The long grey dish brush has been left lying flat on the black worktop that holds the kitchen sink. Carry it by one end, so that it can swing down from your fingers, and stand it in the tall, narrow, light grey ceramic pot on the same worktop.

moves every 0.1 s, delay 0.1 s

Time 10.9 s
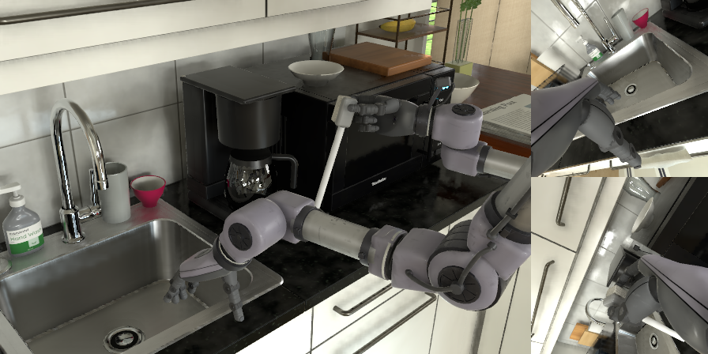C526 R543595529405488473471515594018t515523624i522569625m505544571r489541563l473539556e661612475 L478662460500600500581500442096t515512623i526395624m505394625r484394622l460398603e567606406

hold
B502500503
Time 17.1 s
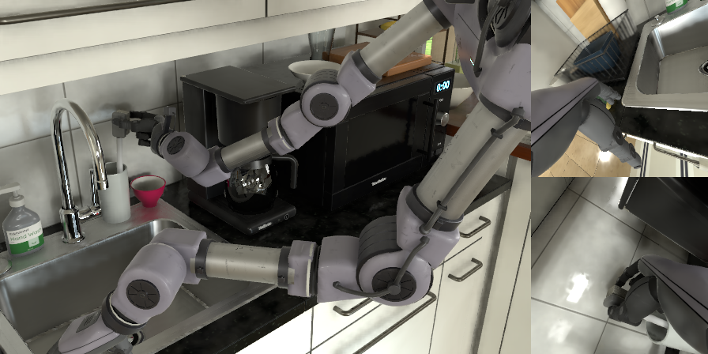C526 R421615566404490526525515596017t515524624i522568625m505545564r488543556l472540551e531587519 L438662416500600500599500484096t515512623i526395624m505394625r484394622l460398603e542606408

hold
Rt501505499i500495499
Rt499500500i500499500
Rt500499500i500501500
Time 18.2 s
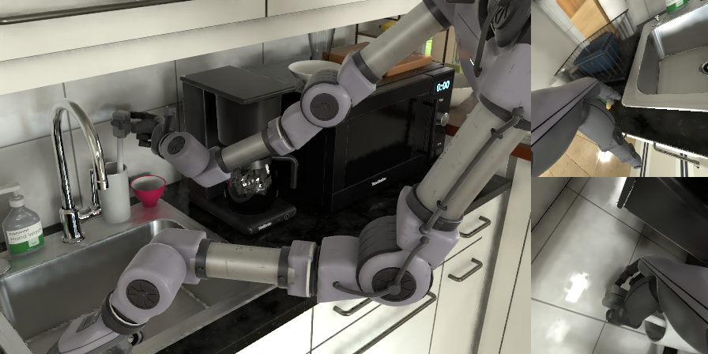C526 R421616566404491526525516596028t515517625i523576626m505544567r488541558l472539553e531587519 L438662416500600500599500484096t515512623i526395624m505394625r484394622l460398603e542606408

Rm500500505r500499505l500499504
Rm500500503r500499505l500500503
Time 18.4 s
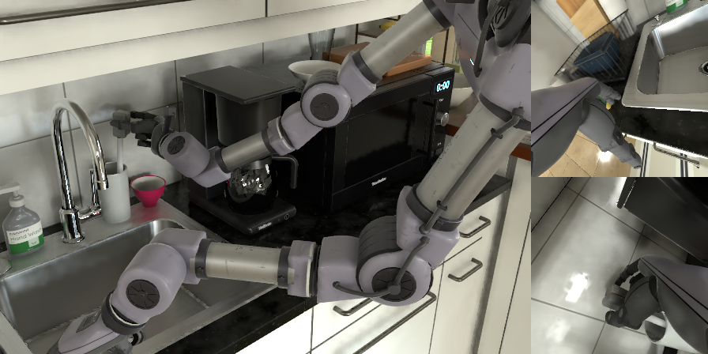C526 R421616566404491526525516596031t515515624i523578625m505543571r489541562l473538557e531587519 L438662416500600500599500484096t515512623i526395624m505394625r484394622l460398603e542606408

R504500498t500498500i500503500m500500502
R511500494t500494500i501506500l500500501
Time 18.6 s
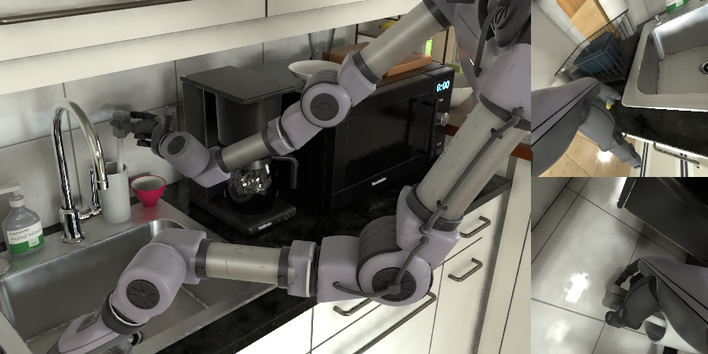C526 R421616565404491526525516596032t515514624i523578625m505543573r489540565l473538559e532588519 L438662416500600500599500484096t515512623i526395624m505394625r484394622l460398603e542606408

R521501489t500491500i501509500
R528500486t500489500i501510500
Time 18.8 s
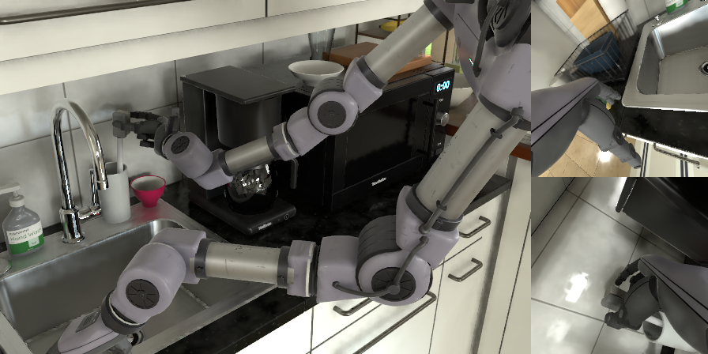C526 R425616563404491526525516596039t515509625i524584626m505543574r489540566l473538559e538594516 L438662416500600500599500484096t515512623i526395624m505394625r484394622l460398603e542606408

R534500484t500490500i501510500
R536499482
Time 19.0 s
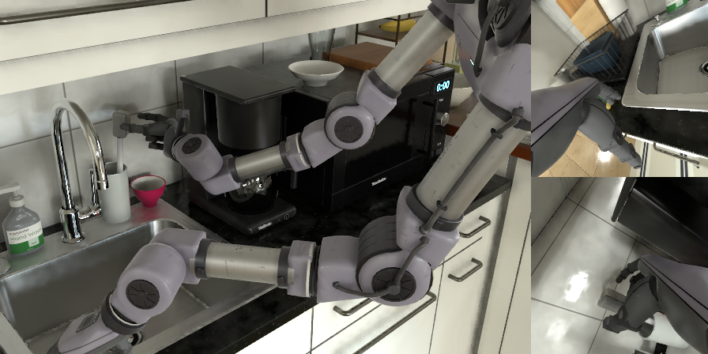C526 R430616561404492526525516596047t515504625i524589626m505543574r489540566l473538559e542597515 L438662416500600500599500484096t515512623i526395624m505394625r484394622l460398603e542606408

R534500483
R531500485
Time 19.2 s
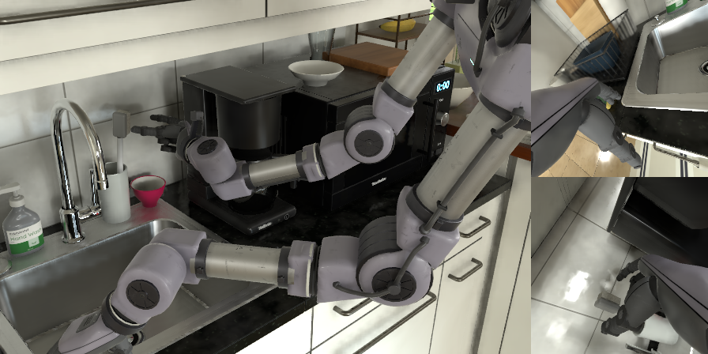C526 R437616557404492526525516596054t515500625i525593626m505543574r489540566l473538559e551603511 L438662416500600500599500484096t515512623i526395624m505394625r484394622l460398603e542606408

R526500487
R522500489
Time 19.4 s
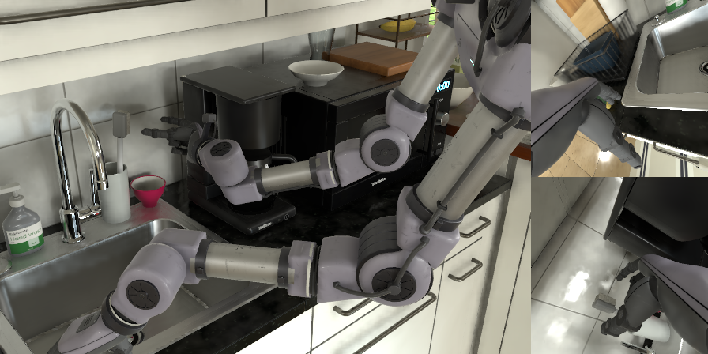C526 R445616553404492526525516596054t515499625i525594626m505543574r489540566l473538559e561608507 L438662416500600500599500484096t515512623i526395624m505394625r484394622l460398603e542606408

R514499493
R506499497
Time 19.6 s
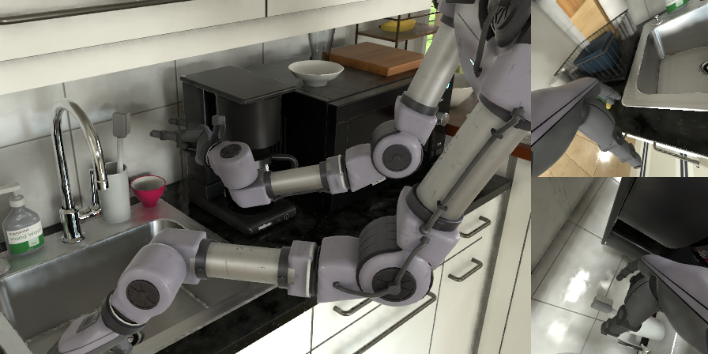C526 R448616551404491526525516596054t515499625i525594626m505543574r489540566l473538559e564609505 L438662416500600500599500484096t515512623i526395624m505394625r484394622l460398603e542606408

hold
R500500500
